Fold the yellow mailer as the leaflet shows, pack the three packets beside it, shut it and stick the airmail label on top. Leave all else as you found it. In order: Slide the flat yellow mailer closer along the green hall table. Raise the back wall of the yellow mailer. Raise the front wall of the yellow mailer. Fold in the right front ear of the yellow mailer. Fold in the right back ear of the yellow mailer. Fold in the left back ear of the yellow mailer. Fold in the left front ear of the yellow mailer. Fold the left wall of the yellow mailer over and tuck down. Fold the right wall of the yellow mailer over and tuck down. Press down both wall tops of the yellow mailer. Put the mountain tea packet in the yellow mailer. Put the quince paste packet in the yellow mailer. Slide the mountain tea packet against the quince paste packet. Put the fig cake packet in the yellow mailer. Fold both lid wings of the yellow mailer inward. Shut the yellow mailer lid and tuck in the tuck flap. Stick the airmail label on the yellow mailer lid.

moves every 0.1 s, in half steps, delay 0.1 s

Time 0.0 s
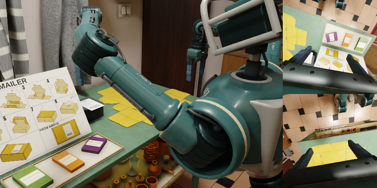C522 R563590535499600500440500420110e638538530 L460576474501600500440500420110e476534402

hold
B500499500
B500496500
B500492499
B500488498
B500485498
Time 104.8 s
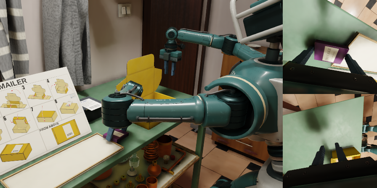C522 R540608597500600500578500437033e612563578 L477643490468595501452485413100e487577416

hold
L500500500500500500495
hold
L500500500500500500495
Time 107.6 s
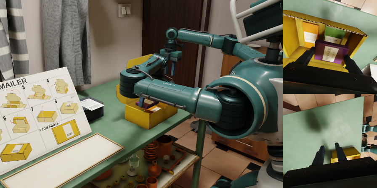C522 R540607597500600500578500437033e612563578 L510627535481597515437500423090e496571456

L500558500e500528502
L500544500
L500530500
L500520500
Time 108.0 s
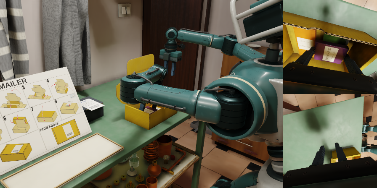C522 R540608597500600500578500437033e612564578 L510639536481597515437500423090e496577457

hold
L500506500500500500513
hold
hold
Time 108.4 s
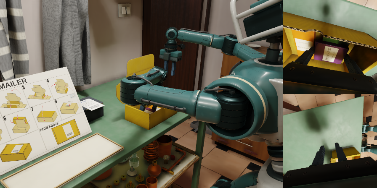C522 R540607597500600500578500437033e612563578 L510641536481597516437500423096e496578457

hold
L500494500
L502470500
L502442500
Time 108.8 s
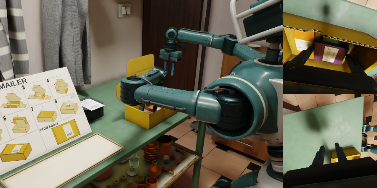C522 R540608597500600500578500437033e612564578 L510638536481597515437500423103e496577457

L500420498
L495412493498504500495e497454491
L479426472494516499500e487458467
L459448446492532499495e478470443
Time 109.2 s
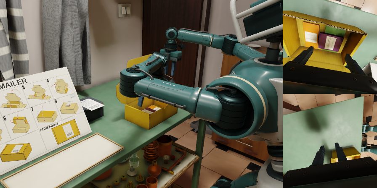C522 R540607597500600500578500437033e612563578 L509622534482597515434499425098e496570456

L440462424488548498500
R498498500 L429468410484560497495
R493498495498500502500 L430476413480568497500
R482498487491500505503 L438480426480572497495
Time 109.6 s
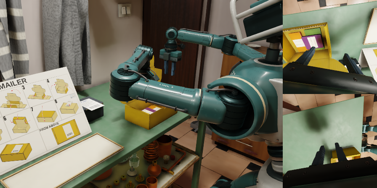C522 R540607596499600499578500437033e612564578 L494613515490599510407495463089e489566435

R460494473482500511500 L453482455488568498500
R443490464477502514500 L466482486495566495495
R462494475484502509500 L462484509501570492500
R487500492493500505500 L453486524506572491495e503500519
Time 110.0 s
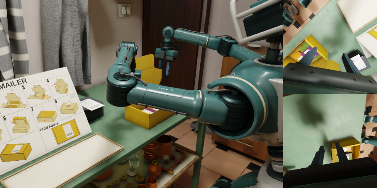C522 R531606591492599487577498437036e607565576 L485610509498600509400497508079e488567431

L450488532508570491500e506496536
L449488534507562493495
L459492527505548495500
L473496517503532496495
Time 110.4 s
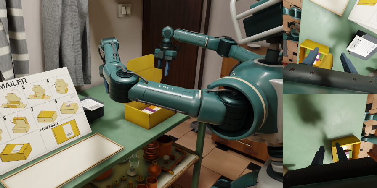C522 R530606590490598485577498437036e606566576 L474607516510599512416502554069e490567438

L486498510502516498500
L495498503502506500495
hold
L500500500500500502495
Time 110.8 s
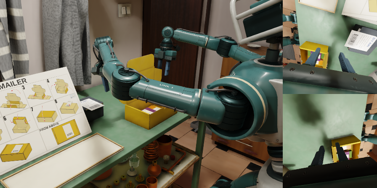C522 R530606590490598485577498437036e606566576 L472606518513598512423503564059e491567443

hold
L500500500500500500495
hold
L500500500500500500495
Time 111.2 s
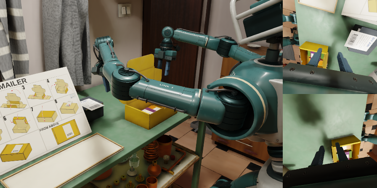C522 R530606590490598485577498437036e606566576 L472606518513598512423502564049e491567442

R498500500 L502500502500500500486
R488498486 L512500514
R477498471 L523500529500502500500
R472500465500498500500 L529502533
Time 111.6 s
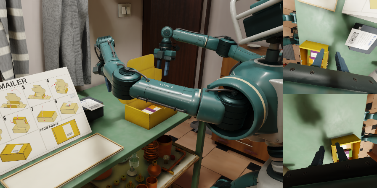C522 R529606588490598485577498437036e605566576 L473606520513598512423502564035e491567443

R471500467500498500464e478490486 L525502531500502500465
R481500478e483488491 L515500519
Re496496497
hold
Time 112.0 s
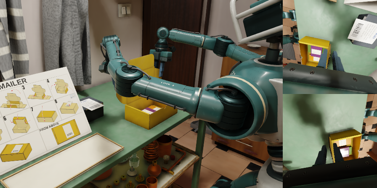C522 R524605583491598485578498437017e601564573 L478606525513598512424502565013e493567449

hold
hold
R500500500500502500500 L500500500500498500500
R505498495500520498500 L507500495500482500500
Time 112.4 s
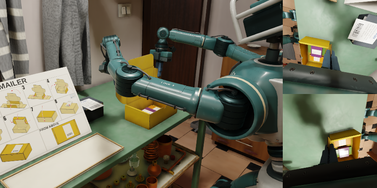C522 R524606583490598485578498437002e601564573 L478607525513598511424503565002e493567449

R512498490500540498500 L514500492500460502500
R515498482502558498500 L520500489500442502500
R516498478502568498500 L524500490500432502500e490494464
R512498478500568498500 L524502492500432502500e494486475
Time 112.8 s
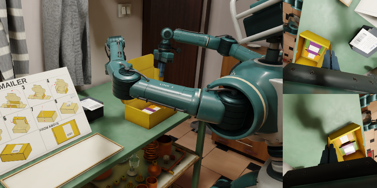C522 R526605580486599490552499415002e606564576 L481606523508599515407502536002e491567444

R510498477500564498500 L523502496500436502500
R506498477500562498500 L524502500500438502500
R502500478500562498500 L524502502500438502500
R500500478500562498500e499482496 L523502506500438500500
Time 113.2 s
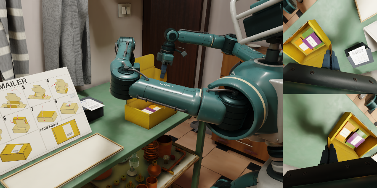C522 R528605575483598499505500400002e611563578 L487606522499599517401501487002e490565439

R498500477500562498500 L523504508500438500500
R492498476500564498500 L522504512500436502500
R490500476500564500500 L522504516500436502500
R490500478500558502500 L518504515502442502500
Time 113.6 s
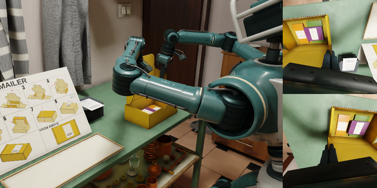C522 R527605570484598508457500410002e610560577 L492606524490599514419500442002e491563442

R491500482503548505500 L514506513503448505500e509488520
R501506484510528514500 L516510503512468512500e501488496
R513512482516510523500e538492515 L518516489518488524500
R520516481519500528500 L519520483521498528500
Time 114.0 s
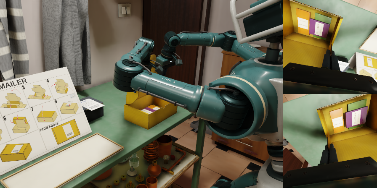C522 R527607567479596519433500426002e609558576 L496608526479596516441501419002e493561445

R517516483521498528500 L515520484521500528500
R517518487522500526500 L515522486521500528500
R515520486521500528500 L514522488521500528500
R514524488521500528500 L512524488521500528500
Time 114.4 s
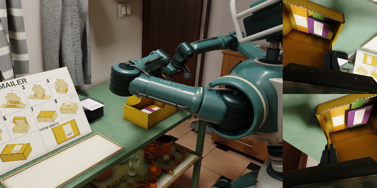C522 R531611563459584535433499426002e618558579 L499612522459585533441502419002e490562437

R514526488521500528500 L510526490521500528500
R512526490519500528500 L508526491522500526500
R510522492516498525500e504522503 L507522493520498526500
R505514493507498516500 L505512497511498516500
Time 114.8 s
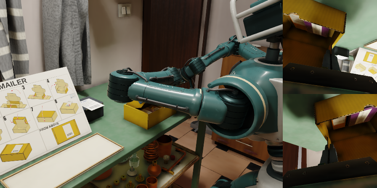C522 R533616561443566549433498426002e620563581 L502618520443567546440503420002e489566436

R503506496501500504514
R500502498498498500500 L498500502
hold
hold
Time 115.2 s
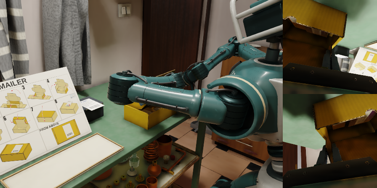C522 R534617561440563550434497425016e620565581 L502619520440564548440504420002e489568436

R502498498
R514486488
R526472478
R530468479
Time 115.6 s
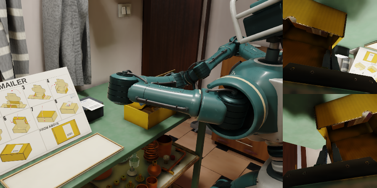C522 R537614558440563550434497425016e622563582 L502619520440564548440503420002e489568436

R529470487494500501504
R529482507478500500500
R530490528460500499506
R533496540443498500500e628514508
